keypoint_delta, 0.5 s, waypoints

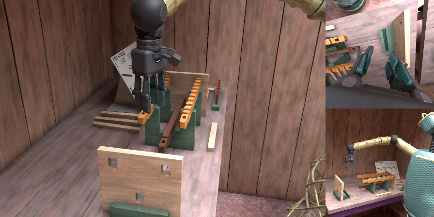R -33 321 782, 0 100 1, -66 1 -76, 43. Base. Camera 621, 0 40 92, 100 0 0

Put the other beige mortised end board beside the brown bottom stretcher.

R479541405474501509523500483 B500500500
